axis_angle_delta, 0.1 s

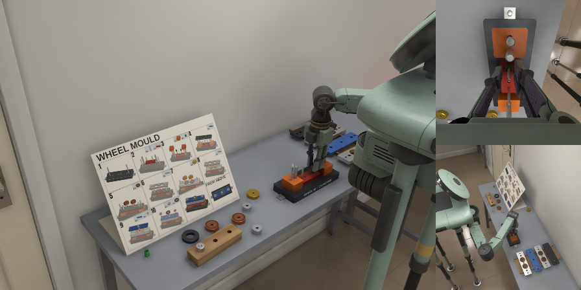R 526 -132 75, 0 0 -100, -100 0 0, 22. Base. Camera -223 896 865, 67 -54 -50, -62 -78 0

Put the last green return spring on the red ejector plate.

position: 0.1 0.2 4.9; rotation: 0.28 0.96 0.07 0.1
